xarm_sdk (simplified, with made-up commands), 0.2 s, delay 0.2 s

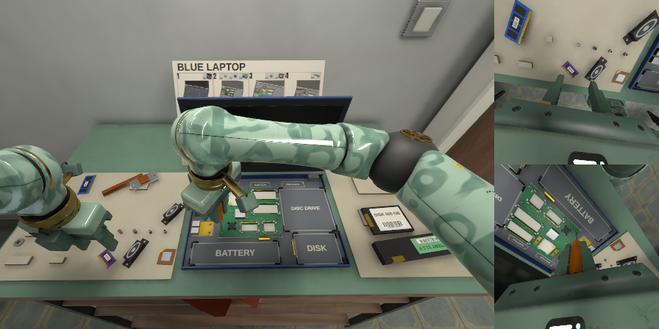R 386 56 106, 1 1 -100, -84 54 0, 16. L 333 296 81, 0 0 -100, -5 -100 0, 47. Base. Head -1 47. Camera 151 -1 509, 68 -1 -74, -1 -100 0
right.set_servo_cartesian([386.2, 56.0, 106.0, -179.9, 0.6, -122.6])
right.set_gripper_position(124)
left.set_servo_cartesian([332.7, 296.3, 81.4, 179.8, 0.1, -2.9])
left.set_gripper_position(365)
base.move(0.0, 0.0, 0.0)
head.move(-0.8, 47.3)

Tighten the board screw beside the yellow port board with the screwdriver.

right.set_servo_cartesian([385.6, 56.5, 98.5, -179.7, 0.9, -129.6])
right.set_gripper_position(80)
left.set_servo_cartesian([332.8, 296.2, 81.8, 179.8, 0.0, -2.9])
head.move(-0.9, 47.3)
